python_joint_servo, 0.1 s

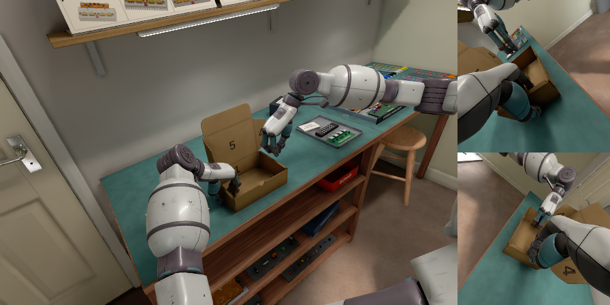R joints 89 37 -61 101 84 -69 -34, 714 -22 910, 10 0 -100, 7 100 1, 0, tips 21 48 153, 30 63 154, 6 63 154. L joints 65 41 -32 93 87 -81 -63, 724 205 827, 10 -9 -99, 0 100 -9, 29, tips 21 -34 153, 30 -84 154, 5 -83 155. Torso joints 423. Base. Camera 159 499 1431, 72 -42 -56, -57 -82 -11
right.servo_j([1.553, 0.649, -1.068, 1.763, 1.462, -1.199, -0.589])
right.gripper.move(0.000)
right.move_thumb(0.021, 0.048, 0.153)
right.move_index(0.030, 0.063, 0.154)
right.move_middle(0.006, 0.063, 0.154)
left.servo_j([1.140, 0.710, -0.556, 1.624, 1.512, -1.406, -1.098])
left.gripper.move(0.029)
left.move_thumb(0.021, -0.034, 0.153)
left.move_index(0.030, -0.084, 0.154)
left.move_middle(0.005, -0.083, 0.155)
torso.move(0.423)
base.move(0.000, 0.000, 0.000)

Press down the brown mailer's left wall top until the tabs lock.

right.move_thumb(0.022, 0.049, 0.152)
right.move_index(0.030, 0.062, 0.154)
left.servo_j([1.128, 0.713, -0.542, 1.617, 1.534, -1.400, -1.116])
left.gripper.move(0.000)
left.move_thumb(0.024, -0.062, 0.143)
left.move_index(0.029, -0.063, 0.148)
left.move_middle(0.006, -0.071, 0.150)
